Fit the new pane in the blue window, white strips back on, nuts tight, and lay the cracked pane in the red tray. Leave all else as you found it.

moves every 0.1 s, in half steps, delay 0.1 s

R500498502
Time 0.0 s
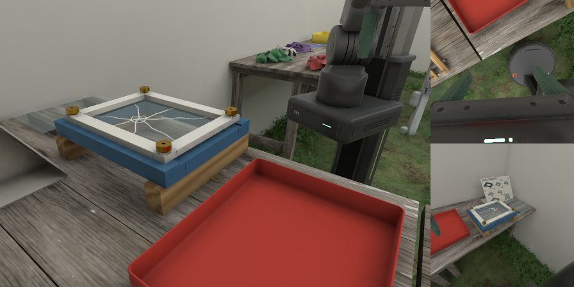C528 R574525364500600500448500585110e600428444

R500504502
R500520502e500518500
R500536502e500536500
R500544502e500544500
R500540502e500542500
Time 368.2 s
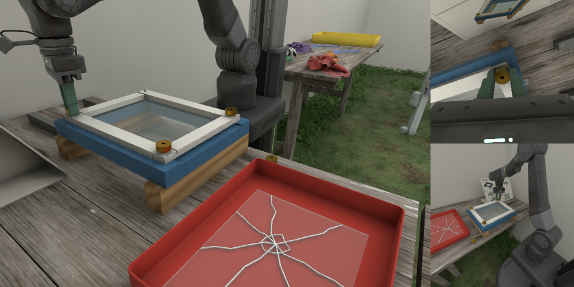C528 R418561395500600500440500580025e480455445

R504498501498536500500
R502498500500496500500
hold
hold
hold
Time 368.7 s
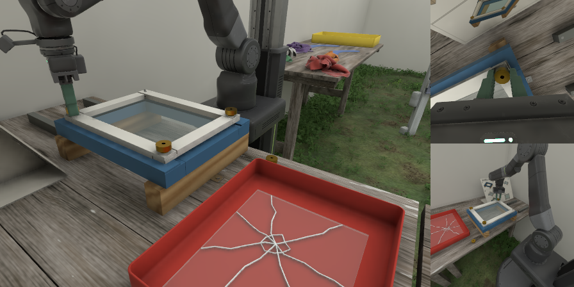C528 R418561395500600500447500585025e480455445

hold
R502498500500530500500
R502498500500560500500
R502498500500574500500
R502498500500576502500
R502498500500574502500
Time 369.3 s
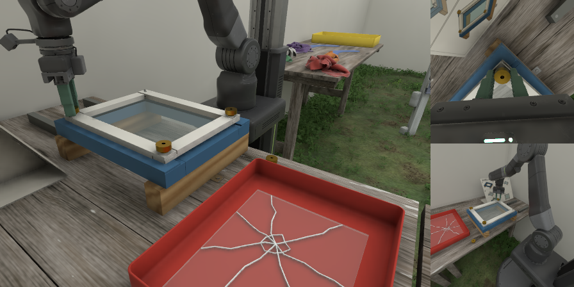C528 R418561395500600501484499599028e480455444

R502498500498568500500
R502498500498544500500
hold
R502498500500504500500
hold
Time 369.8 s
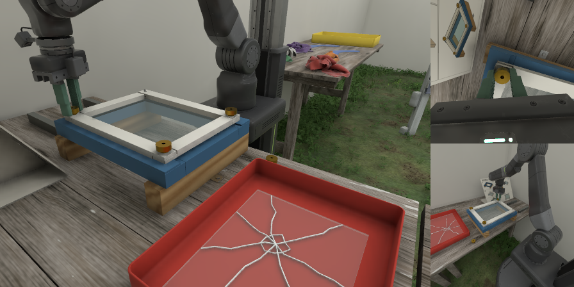C528 R418561395500600500523500597025e480455445

hold
R502498500500502500514
hold
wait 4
R504494501
R514472501500496500500
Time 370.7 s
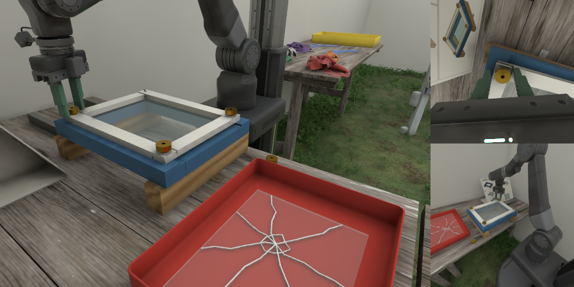C528 R418561394500600500524500597039e480455445

R535450498498490500500
R580458495498478500500
R620482490500466500500
R639496487502458500500
R643498488500458500500
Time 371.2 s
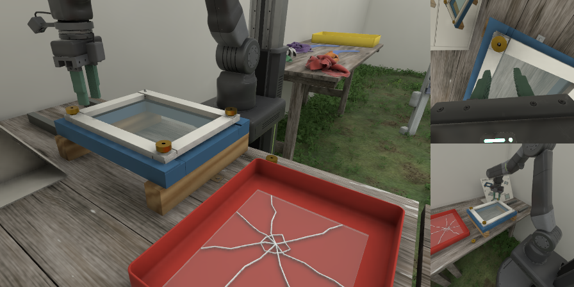C528 R434553393500600500508500600039e491448450

R642498490500458500500
R642500490500458498500
R641500488500458498500
R641500488500458498500
R643498488500458498500
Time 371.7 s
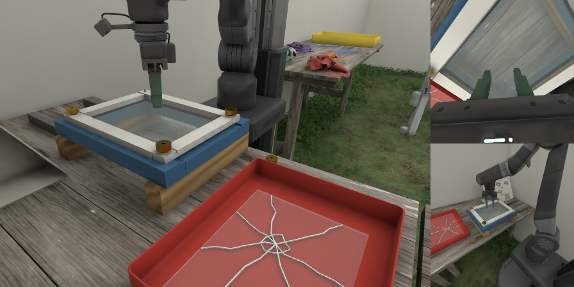C528 R471553390499600500469500595039e508442457

R643500488498458498500
R641498488498458500500
R641502488500458500500
R641510488500458498500
R632528490500460498500
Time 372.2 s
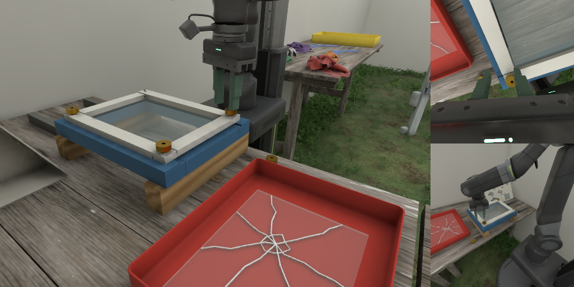C528 R509553387499600500435499576039e521440461

R601564493500470498500
R569598493500480498500
R534596494500490498500
R511572498498496498500
R500538502
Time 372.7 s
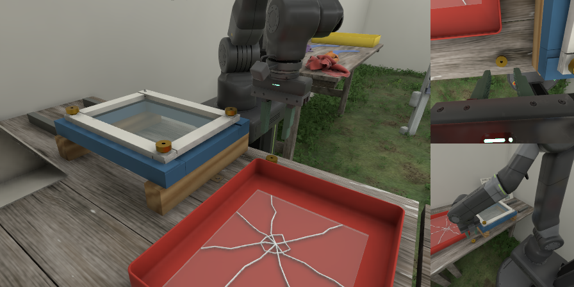C528 R533571385499600501419499558039e532446449

R498512502
hold
hold
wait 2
R498500502
R496500501
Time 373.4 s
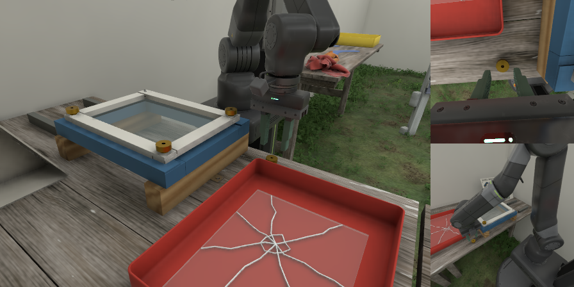C528 R533576385500600500419500558039e532447445

hold
hold
hold
R500522502
R500546502
R498550500
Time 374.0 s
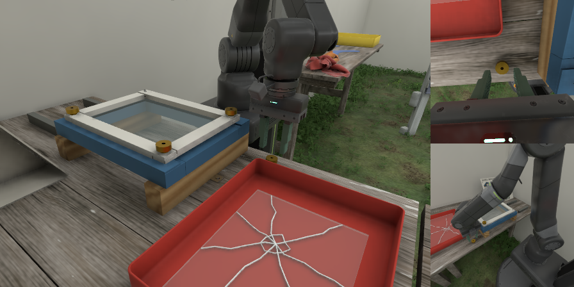C528 R533580385500600500419500558039e533448444

R498540500
R500522502
hold
hold
hold
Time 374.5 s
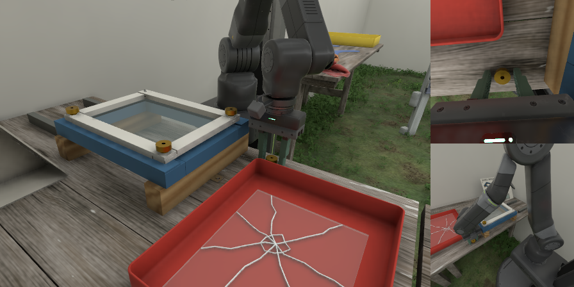C528 R533587384500600500419500558039e535452437

R498498502500500500461
hold
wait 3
R500500502
R500494502
R500468502
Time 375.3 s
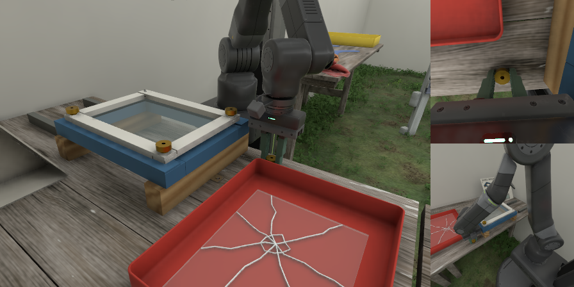C528 R533587384500600500419500558025e534452437

R500434502
R500398502
R493378505500494500500
R470380521502472500500
R442398538502446500500
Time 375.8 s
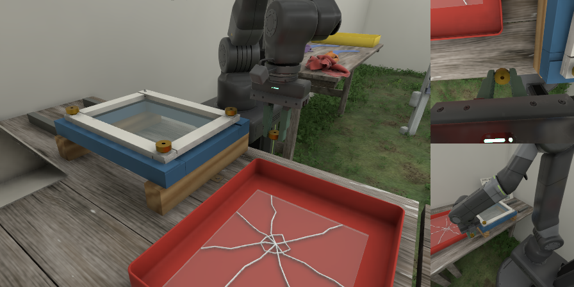C528 R532567385500600499418500557025e530444452

R416438556500422500500
R398476568500406500500
R391496571502398500500
R393500570502398502500
R394502568500400502500
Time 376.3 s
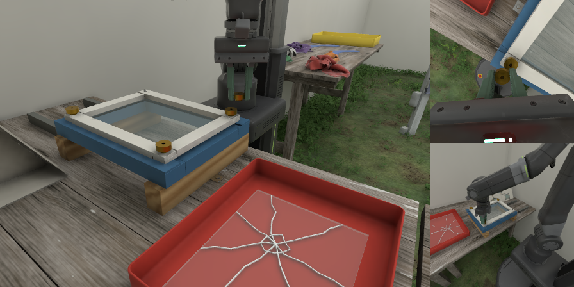C528 R510552399501600500401501488025e520438472

R393502570500400502500
R393500570500400502500
R398500568500402502500
R398502566502404502500
R398502566501404504500
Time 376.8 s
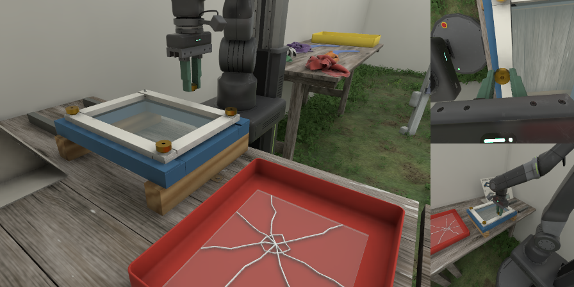C528 R482552417501600499450500414025e516436481

R398500566500404502500
R398500566500404502500
R398502564502404502500
R421514552502424502500
R451532532502454502500
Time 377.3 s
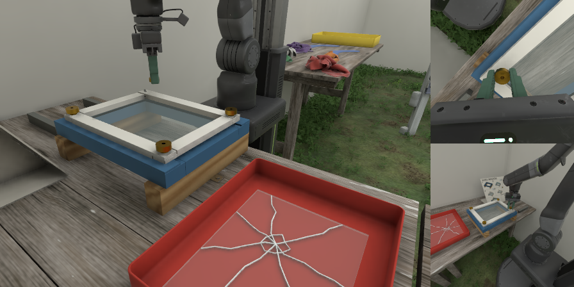C528 R455553434501600500535499406025e511437481

R479530514502478502500
R493514505
R500502502
hold
hold
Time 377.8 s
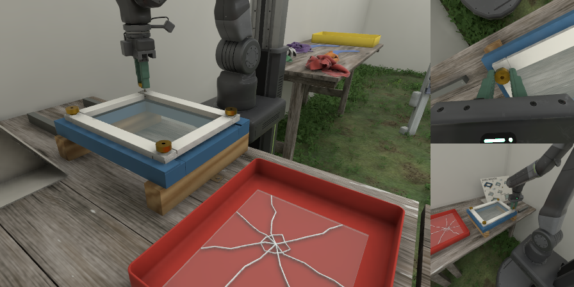C528 R449557438500600500554500416025e506437477

hold
hold
R502500498
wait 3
R502502502
R502506502
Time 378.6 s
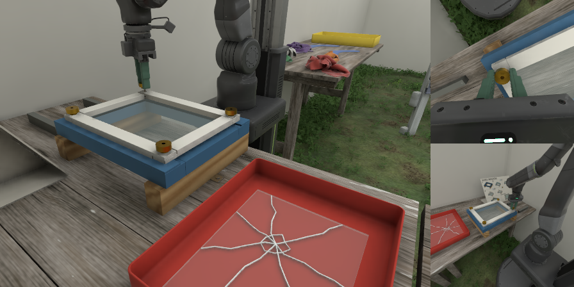C528 R449558438500600501554500416025e506437477

R502508502
R500508502
R500506500
R502504500498506500500
R502502500500548500500
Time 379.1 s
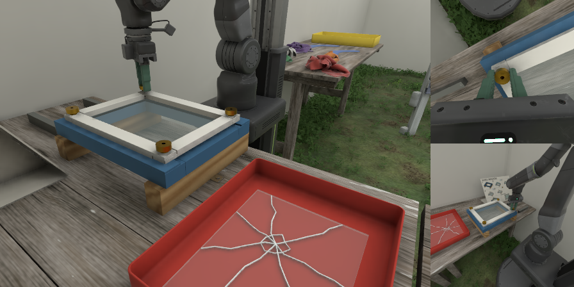C528 R449560438500600500554500416025e505438476

R500502500500594500500
R500502500500614500500
R500502500500618500500
R500502500500620500500
R500502500500620500500
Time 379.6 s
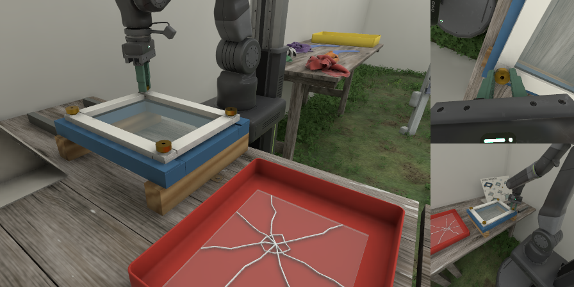C528 R449560438500600500479500402025e505438476

R500502502500620500500
R500502502500618500500
R500502502500618500500
R500502502500620500500
R500502502500620500500
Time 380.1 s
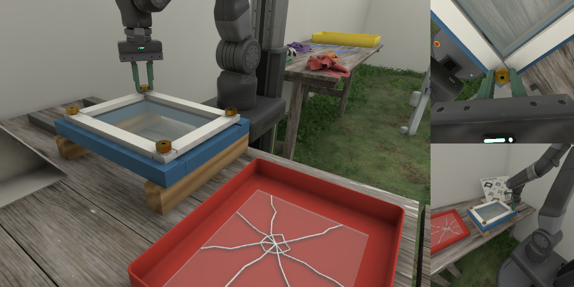C528 R449560438500600500403500474025e505438476

R500502502500620500500
R500502502500620500500
R500502502500620500500
R500502502500618500500
R502502502500618500500
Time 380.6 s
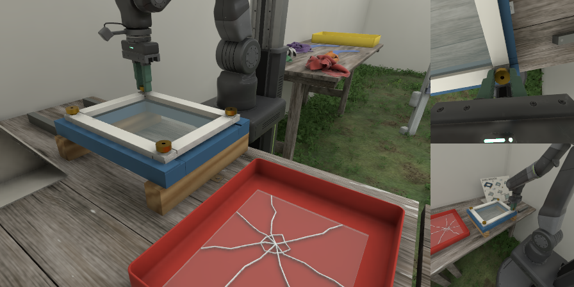C528 R449560438500600500434500575025e505438476

R502502502500620500500
R502502502500620500500
R502502502500620500500
R502502502500620500500
R502502502500620500500
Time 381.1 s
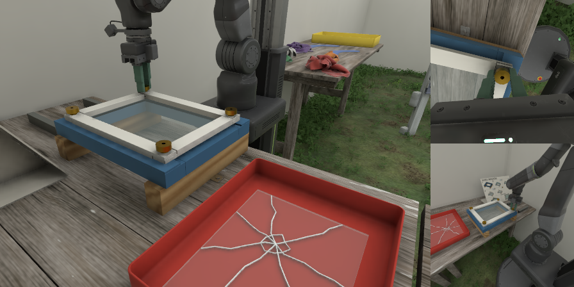C528 R449560438500600500538500593025e505438476

R502502502500618500500
R502502502500618500500
R502502500500620500500
R502502500500620500500
R502502500500612500500
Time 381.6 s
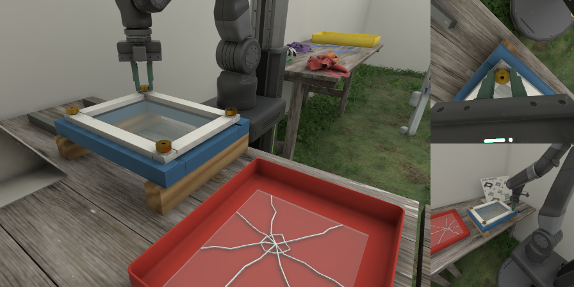C528 R449560438500600500600500508025e505438476

R500500500500570500500
R500500500500526500500
hold
hold
R500502500500500500510
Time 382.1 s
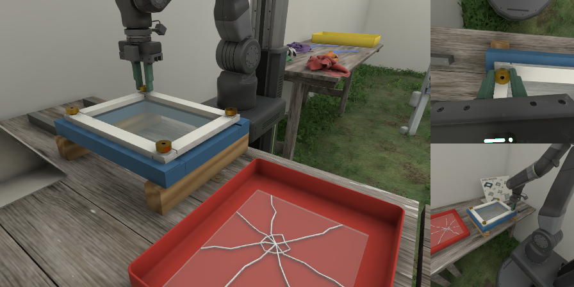C528 R449560438500600500590500456025e505438476

R500502500500500500509
hold
hold
R502498502500492500500
R502498502500450500500
R502500500500406500500
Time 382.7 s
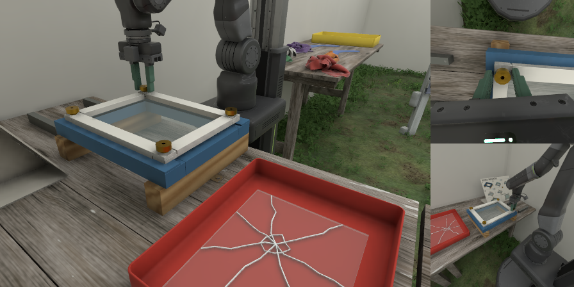C528 R449560438500600500591500458034e504438476

R500500500500384500500
R500500500500380500500
R500498500498380500500
R502500500500380500500
R502500500500380500500
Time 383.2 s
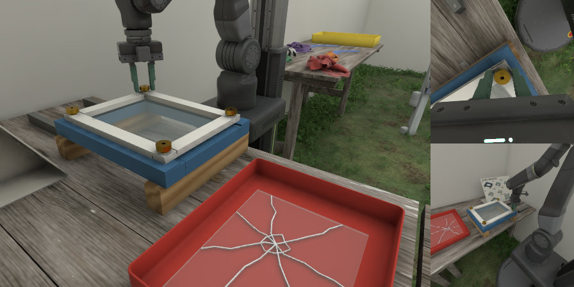C528 R449560438500600500584500554034e504438476

R502500500500380500500
R500498500500380500500
R500498502500380500500
R500500500500380500500
R500500500500380500500
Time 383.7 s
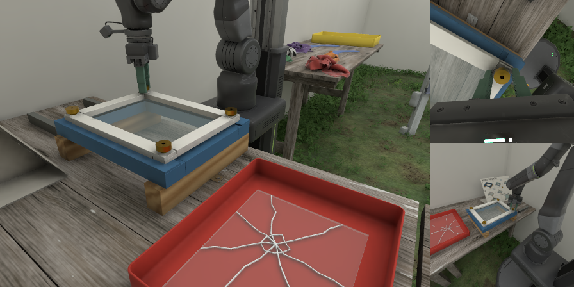C528 R449560438500600500488500599034e505438476

R502500500500380500500
R502498500500380500500
R500498500500380500500
R500500500500380500500
R502500500500380500500
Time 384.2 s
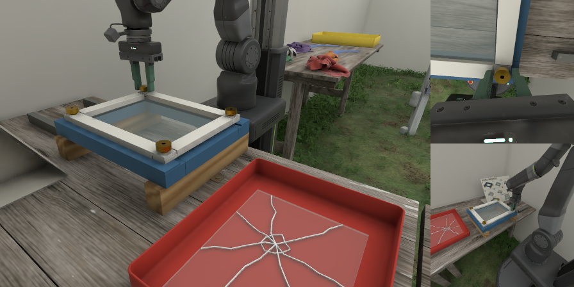C528 R449560438500600500406500533034e504438476

R502500500500380500500
R500500500500380502500
R500500502500380502500
R502498502500380500500
R500498500500380500500
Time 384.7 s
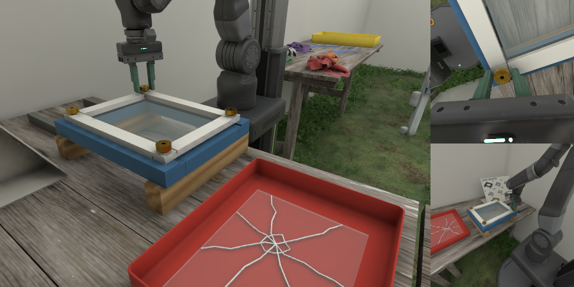C528 R449560438500600500429500430034e504438476

R500500500500380500500
R502500500500388500500
R502500500500430500500
hold
R500500500500496500500
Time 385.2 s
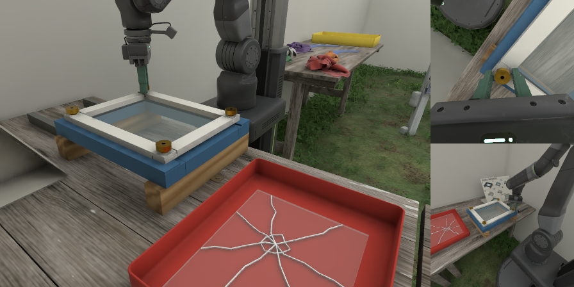C528 R449560438500600500517500401034e504438476

hold
hold
R502498502500502500466
hold
hold
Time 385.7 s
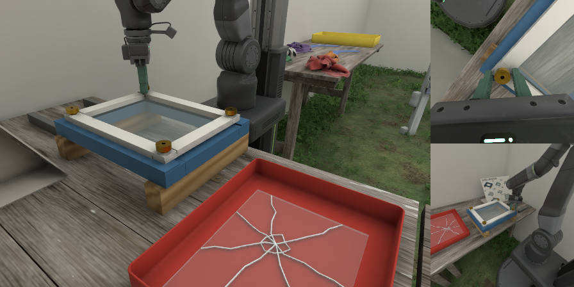C528 R449560438500600500519500402034e504438476

R500500500
hold
hold
R500500500500508500500
R500500500500548500500
R500500500500594500500
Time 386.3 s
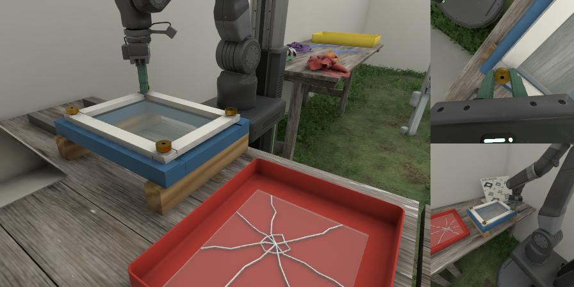C528 R449560438500600500516500401026e504438476

R500500500500616500500
R500500500500620500500
R500500500500620500500
R500500500500620500500
R500500500502620500500
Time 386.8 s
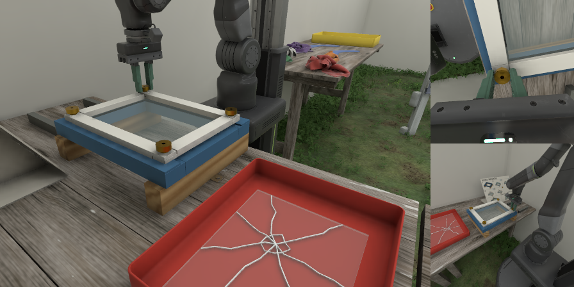C528 R449560438500600500426500433026e504438476

R500500500500620500500
R500500500500620500500
R500500500500620500500
R500500500500620500500
R500500500500620500500
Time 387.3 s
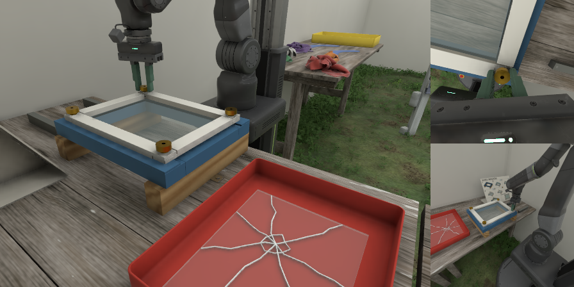C528 R449560438500600500407500537026e504438476

R500500500500620500500
R500500500500620500500
R500500500500620500500
R500500500500620500500
R500500502500620500500
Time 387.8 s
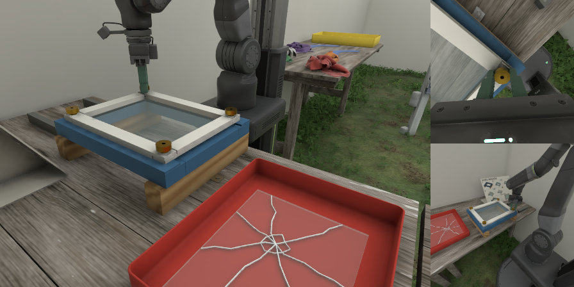C528 R449560438500600500492500600026e504438476

R500500502500620500500
R500500502500620500500
R500500500500620500500
R500500500500620500500
R500500500500620500500
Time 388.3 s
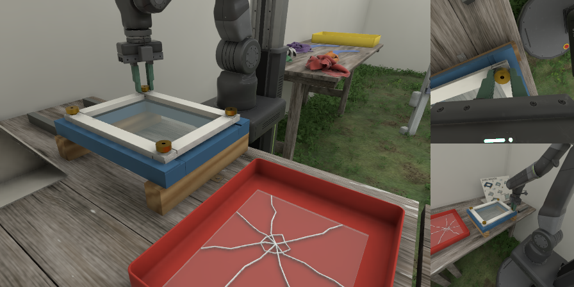C528 R449560438500600500586500551026e504438476

R500500500500620500500
R500500502500612500500
R500500502500572500500
hold
R500500500500504500500
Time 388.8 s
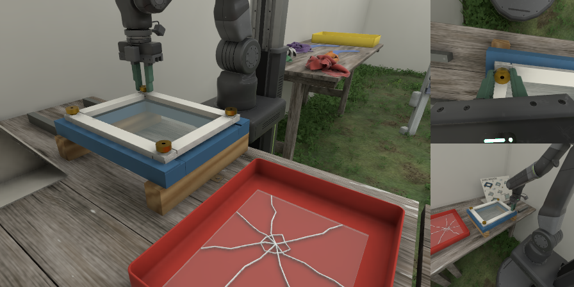C528 R449560438500600500591500457026e504438476

hold
hold
R500500502500500500510
R500500502500500500508
hold
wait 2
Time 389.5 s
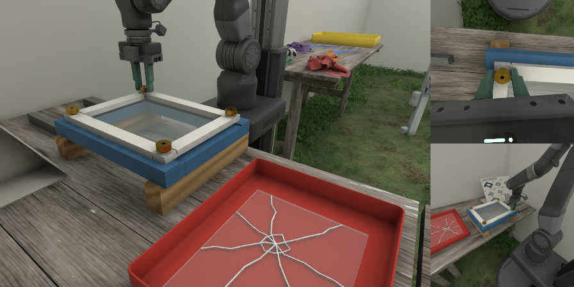C528 R449560438500600500590500456036e504438476

R502500500
R502500500500492500500
R502498500500450500500
R500498500500406500500
R500500500500384500500
